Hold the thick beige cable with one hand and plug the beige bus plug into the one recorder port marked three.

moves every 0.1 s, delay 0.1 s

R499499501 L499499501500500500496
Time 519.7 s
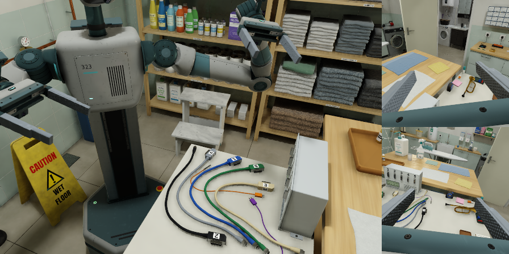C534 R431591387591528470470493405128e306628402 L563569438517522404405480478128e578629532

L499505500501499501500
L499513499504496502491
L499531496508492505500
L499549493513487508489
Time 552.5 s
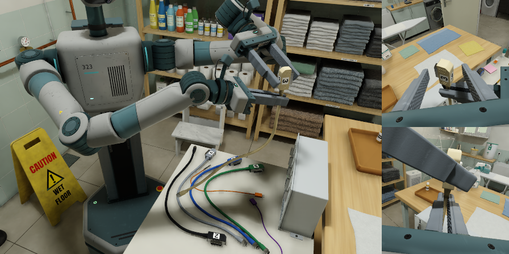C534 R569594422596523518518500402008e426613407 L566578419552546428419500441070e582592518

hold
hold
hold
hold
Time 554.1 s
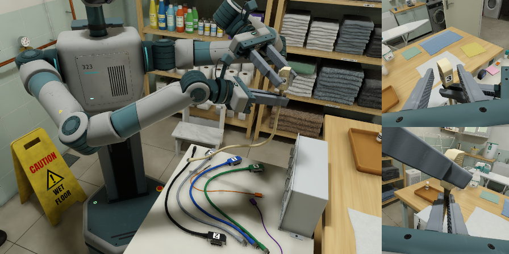C534 R569595422595525517518497402008e426611407 L566579420556542429421501438050e582592517

hold
hold
L498498501
hold
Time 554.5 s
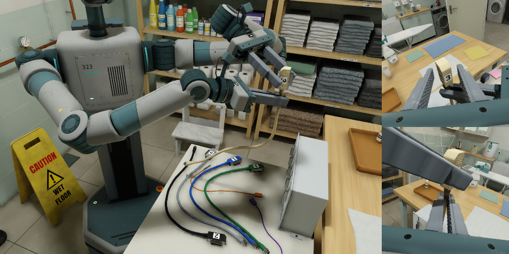C534 R569595422595525517518497402008e426611407 L566579420558540429422502438050e582592517

hold
hold
hold
hold
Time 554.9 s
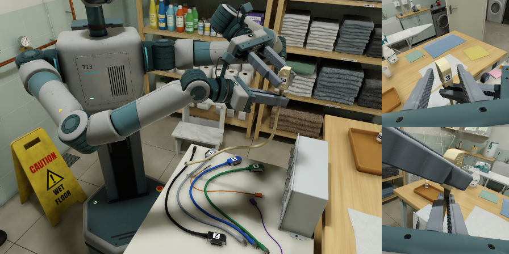C534 R569595422595525517518497402008e426611407 L566579420558540429422502438050e582592517

hold
hold
hold
hold
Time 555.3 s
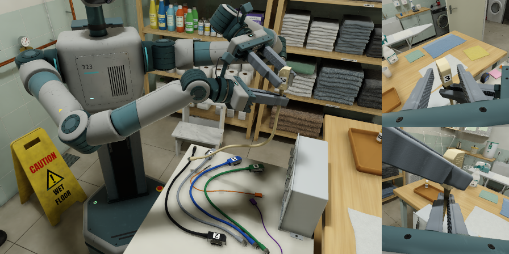C534 R569595422595525517518497402008e426611407 L566579420558540429422502438050e582592517

hold
hold
hold
hold
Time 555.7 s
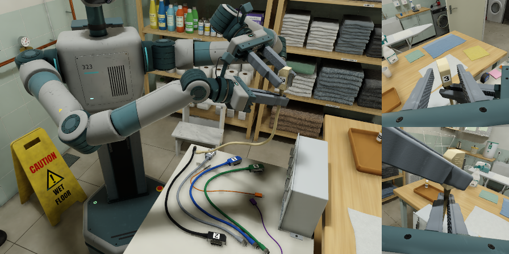C534 R569595422595525517518497402008e426611407 L566579420558540429422502438050e582592517

hold
hold
hold
hold
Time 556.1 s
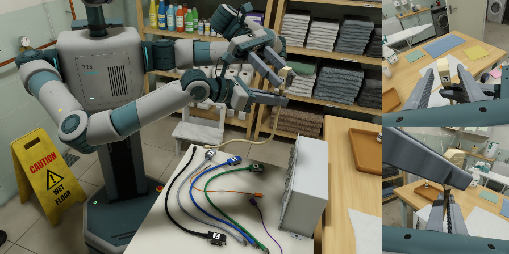C534 R569595422595525517518497402008e426611407 L566579420558540429422502438050e582592517

hold
hold
hold
hold
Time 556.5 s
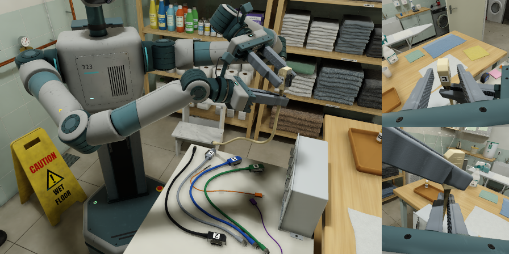C534 R569595422595525517518497402008e426611407 L566579420558540429422502438050e582592517

hold
hold
hold
hold
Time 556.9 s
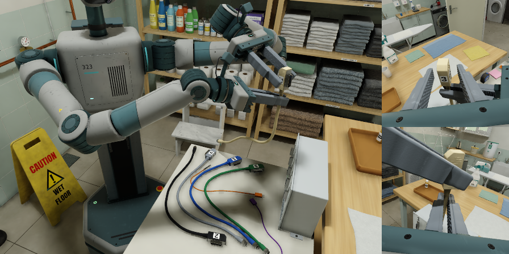C534 R569595422595525517518497402008e426611407 L566579420558540429422502438050e582592517

hold
hold
hold
hold
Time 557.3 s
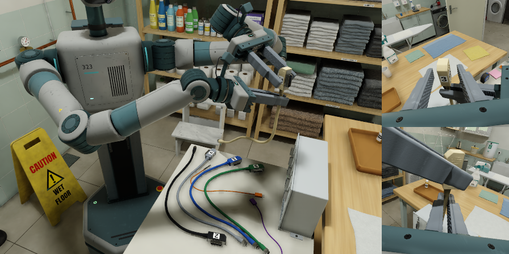C534 R569595422595525517518497402008e426611407 L566579420558540429422502438050e582592517

hold
hold
hold
hold
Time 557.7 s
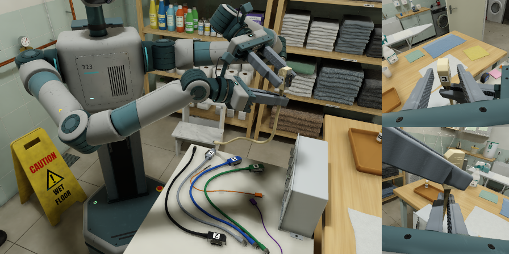C534 R569595422595525517518497402008e426611407 L566579420558540429422502438050e582592517

hold
hold
hold
hold
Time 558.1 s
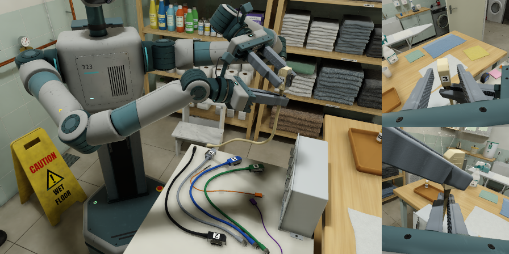C534 R569595422595525517518497402008e426611407 L566579420558540429422502438050e582592517

hold
hold
hold
hold
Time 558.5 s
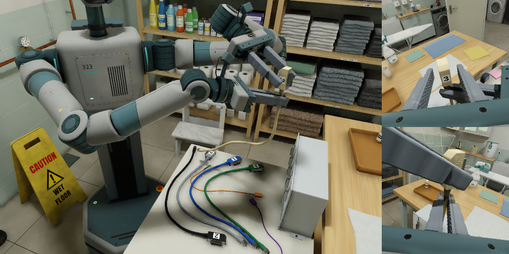C534 R569595422595525517518497402008e426611407 L566579420558540429422502438050e582592517

hold
hold
hold
hold
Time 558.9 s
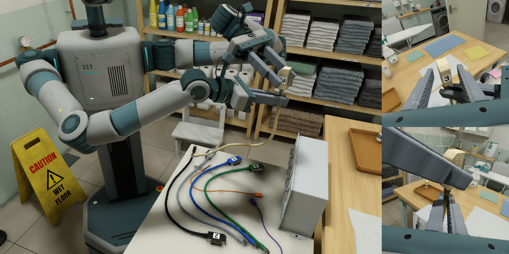C534 R569595422595525517518497402008e426611407 L566579420558540429422502438050e582592517

hold
hold
hold
hold
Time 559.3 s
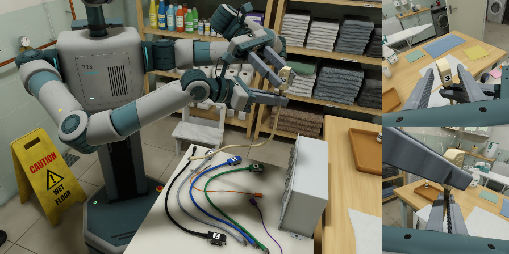C534 R569595422595525517518497402008e426611407 L566579420558540429422502438050e582592517

hold
hold
L498499501500500500496
L499500501500501500492
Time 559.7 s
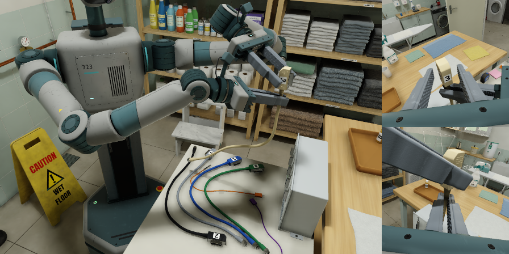C534 R569595422595525517518497402008e426611407 L566579420558540429422502438050e582592517

L499500500500502501500
L499499500500502501496
L498499501499502501500
L498499501499502500496
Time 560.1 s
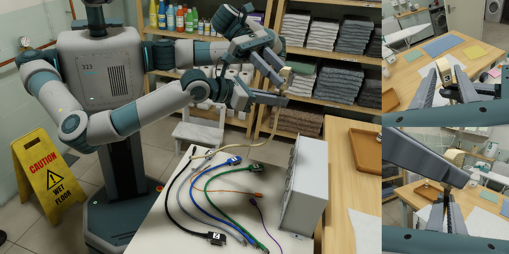C534 R569595422595525517518497402008e426611407 L566579419556541428420501439038e582593519

hold
L498498500500501500496
hold
hold
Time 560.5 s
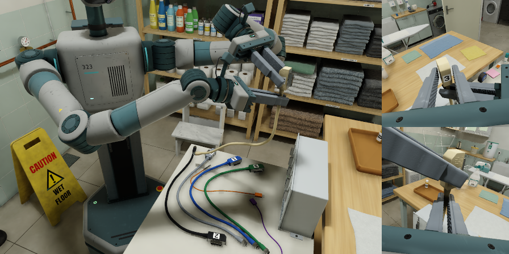C534 R569595422595525517518497402008e426611407 L566579419555540427420501441030e582593520

L499499501
L499499501500500500470
hold
hold
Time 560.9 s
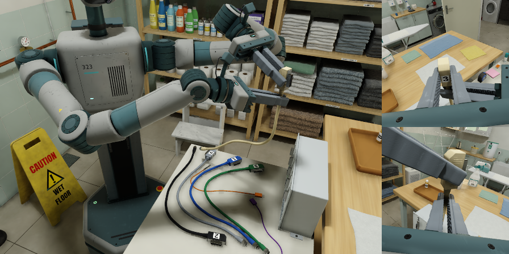C534 R569595422595525517518497402008e426611407 L566579419555540427420501441019e582593520

hold
hold
hold
R498498501
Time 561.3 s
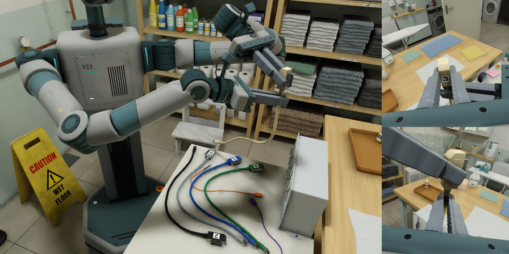C534 R569595422595525517518497402008e426611407 L566579419555541427420501441019e582593520

hold
hold
hold
hold
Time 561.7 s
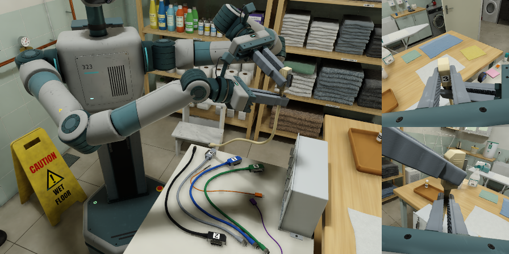C534 R569595422595525517518497402008e426611407 L566579419555540427420501441019e582593520

hold
hold
hold
hold
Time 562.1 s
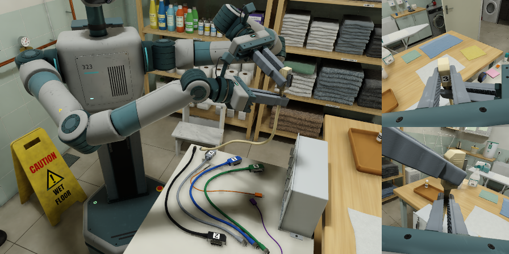C534 R569595422595525517518497402008e426611407 L566579419555540427420501441019e582593520

hold
hold
hold
hold
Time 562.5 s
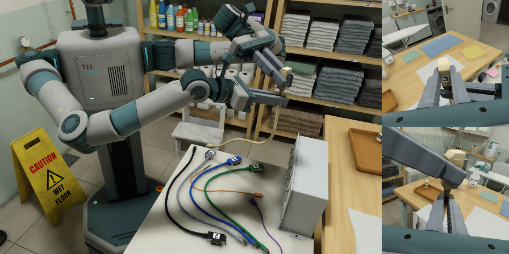C534 R569595422595525517518497402008e426611407 L566579419555540427420501441019e582593520

hold
hold
hold
hold
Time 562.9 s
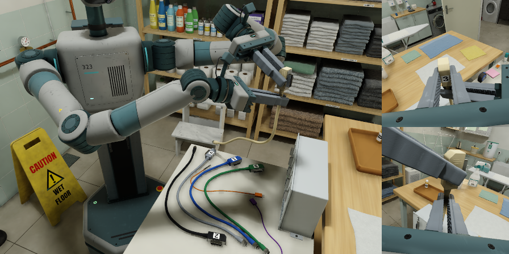C534 R569595422595525517518497402008e426611407 L566579419555540427420501441019e582593520

hold
hold
hold
hold
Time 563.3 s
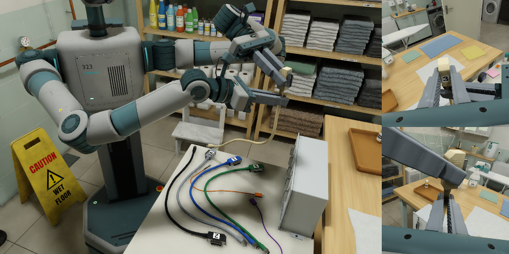C534 R569595422595525517518497402008e426611407 L566579419555540427420501441019e582593520

hold
hold
hold
hold
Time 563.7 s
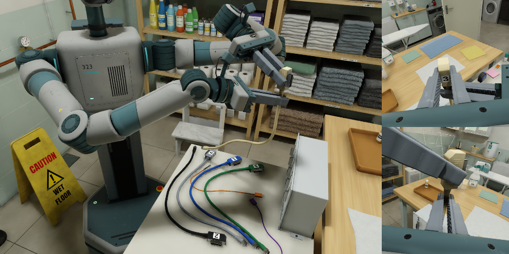C534 R569595422595525517518497402008e426611407 L566579419555540427420501441019e582593520

hold
hold
hold
hold
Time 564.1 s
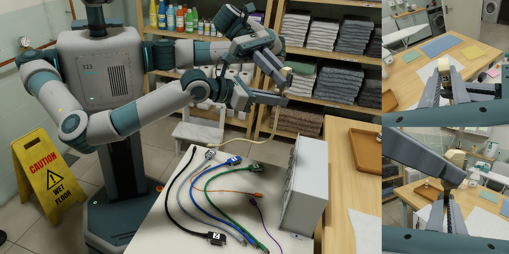C534 R569595422595525517518497402008e426611407 L566579419555540427420501441019e582593520

hold
hold
hold
hold
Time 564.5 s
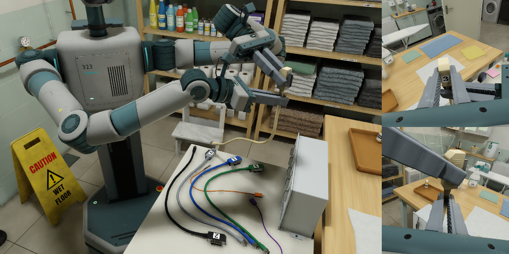C534 R569595422595525517518497402008e426611407 L566579419555540427420501441019e582593520

hold
hold
hold
hold
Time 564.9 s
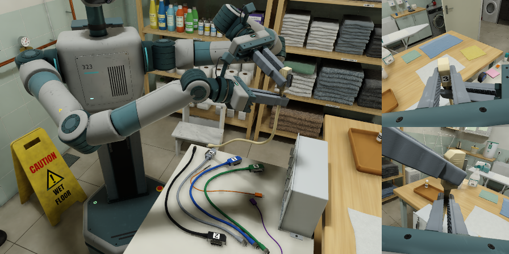C534 R569595422595525517518497402008e426611407 L566579419555540427420501441019e582593520

hold
hold
hold
hold
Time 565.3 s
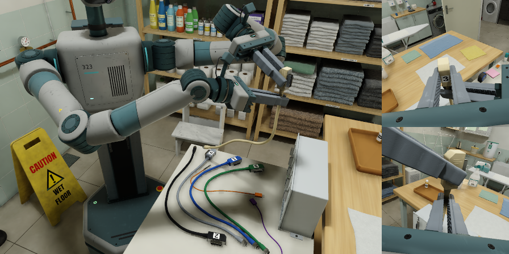C534 R569595422595525517518497402008e426611407 L566579419555540427420501441019e582593520

hold
hold
hold
hold
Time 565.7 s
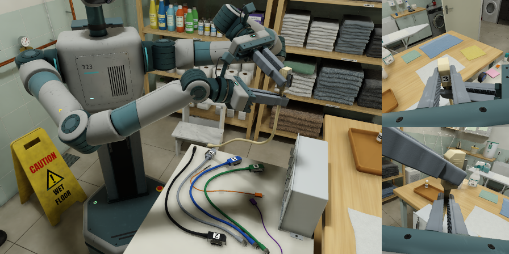C534 R569595422595525517518497402008e426611407 L566579419555540427420501441019e582593520

hold
hold
hold
hold
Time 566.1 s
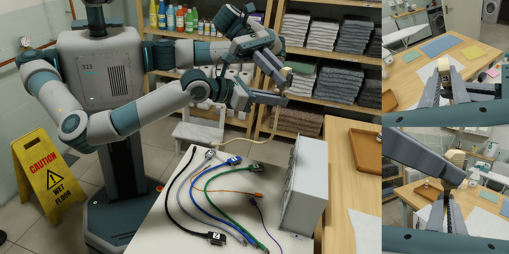C534 R569595422595525517518497402008e426611407 L566579419555540427420501441019e582593520

hold
hold
hold
hold
